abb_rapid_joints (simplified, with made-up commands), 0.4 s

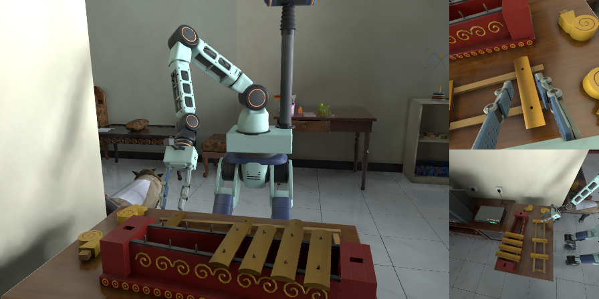R joints 67 48 41 126 2 -19 133, 542 -193 802, 68 0 -74, -1 -100 0, 46. Torso joints 302. Base. Camera 1478 143 1202, -96 -18 -23, -18 98 -1
MoveAbsJ [67.0,48.1,41.1,126.3,1.8,-19.3,133.2], v10, fine, tool0;
g_MoveTo 45.6;
Set_torso [301.9];
Set_base [0.0,0.0,0.0];

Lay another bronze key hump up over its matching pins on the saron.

MoveAbsJ [65.1,51.8,39.5,124.5,1.6,-21.3,132.1], v60, fine, tool0;
g_MoveTo 54.6;
